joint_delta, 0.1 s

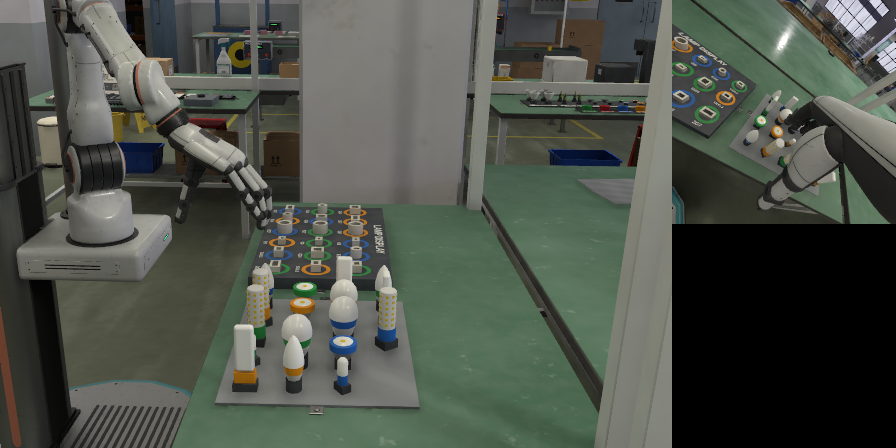R joints 55 -7 119 23 60 -92, 416 -300 221, 0 0 -100, 100 0 0, 136, tips 21 -16 175, 30 148 177, 6 149 178, -18 150 173, -40 147 146. Torso joints 442. Base. Camera 678 -1632 662, -3 95 -32, 100 3 1

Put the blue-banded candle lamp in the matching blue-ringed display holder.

R500498494494507504500t500500500i500500500m500500500r500500500l500500500 T475 B500500500
